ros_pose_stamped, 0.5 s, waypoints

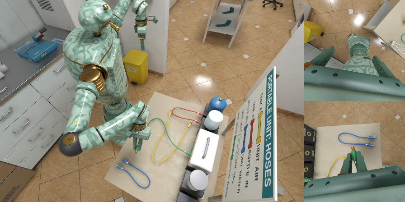R 275 -497 159, -12 -51 -85, -97 23 0, 15. L 291 138 336, 0 0 -100, 0 -100 0, 110. Base. Camera 380 -740 898, -4 58 -81, 100 1 -4
right_pose: {position: {x: 0.2751, y: -0.4972, z: 0.1590}, orientation: {x: 0.599, y: -0.754, z: 0.167, w: 0.213}}
right_gripper: {position: 0.0146}
left_pose: {position: {x: 0.2905, y: 0.1382, z: 0.3362}, orientation: {x: -1.000, y: 0.000, z: 0.001, w: 0.000}}
left_gripper: {position: 0.1100}
base: {forward: 0.0000, left: 0.0000, turn_left: 0.000}

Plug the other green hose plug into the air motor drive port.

right_pose: {position: {x: 0.3115, y: -0.5700, z: 0.2098}, orientation: {x: 0.788, y: -0.552, z: 0.224, w: 0.155}}
right_gripper: {position: 0.0000}
left_pose: {position: {x: 0.2905, y: 0.1379, z: 0.3363}, orientation: {x: -1.000, y: 0.000, z: 0.000, w: 0.000}}
base: {forward: 0.0001, left: 0.0000, turn_left: 0.000}
